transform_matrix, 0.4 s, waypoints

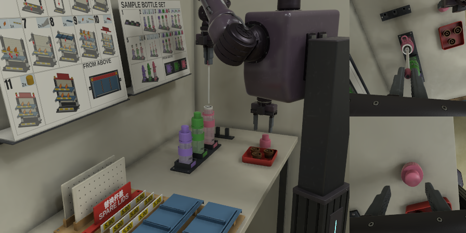R 356 -293 88, 0 1 -100, -97 -24 0, 62. L 510 -91 407, 0 -1 -100, -100 -5 0, 11. Base. Camera -659 1030 632, 75 -59 -28, -63 -78 -3
right matrix: 0.244 -0.970 0.003 0.356 -0.970 -0.244 0.008 -0.293 -0.007 -0.005 -1.000 0.088; gripper: 0.062
left matrix: 0.049 -0.999 -0.001 0.510 -0.999 -0.049 -0.014 -0.091 0.014 0.002 -1.000 0.407; gripper: 0.011
base: 0.000 0.000 0.000

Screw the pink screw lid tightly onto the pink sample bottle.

right matrix: 0.269 -0.963 0.003 0.348 -0.963 -0.269 0.005 -0.302 -0.004 -0.004 -1.000 0.079
left matrix: 0.047 -0.999 0.000 0.510 -0.999 -0.047 -0.017 -0.090 0.017 0.001 -1.000 0.408; gripper: 0.008
